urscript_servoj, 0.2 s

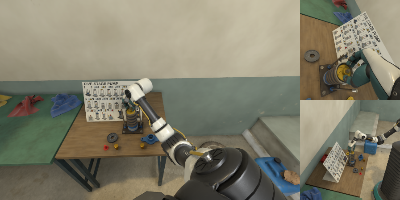R joints 27 22 94 29 -84 -8, 556 -341 207, 0 0 -100, 98 19 0, 31, tips 15 24 124, 24 70 125, 6 70 125, -10 40 66, -21 39 60. Torso joints 444. Base. Head -42 41. Camera 56 -62 756, 57 -50 -65, -67 -75 0
servoj([0.4730, 0.3909, 1.6439, 0.5018, -1.4716, -0.1397])
rq_move(172)
set_thumb([0.015, 0.024, 0.124])
set_index([0.024, 0.070, 0.125])
set_middle([0.006, 0.070, 0.125])
set_ring([-0.010, 0.040, 0.066])
set_little([-0.021, 0.039, 0.060])
set_torso([0.444])
set_base([0.000, 0.000, 0.0000])
set_head([-0.7276, 0.7088])

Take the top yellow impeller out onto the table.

servoj([0.4512, 0.3837, 1.6258, 0.4932, -1.4312, -0.1517])
set_thumb([0.015, 0.023, 0.124])
